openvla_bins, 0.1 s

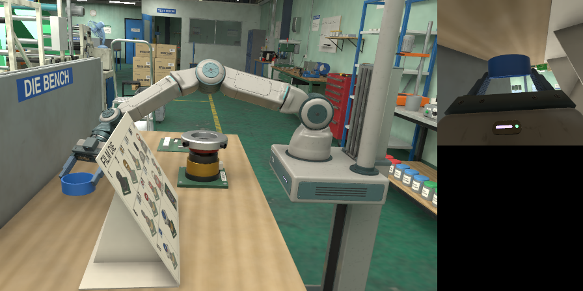R -385 89 991, -24 73 -64, 97 12 -22, 88. Base. Camera 471, 6 -96 -28

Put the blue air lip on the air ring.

137 116 139 128 126 128 181 128 128 128
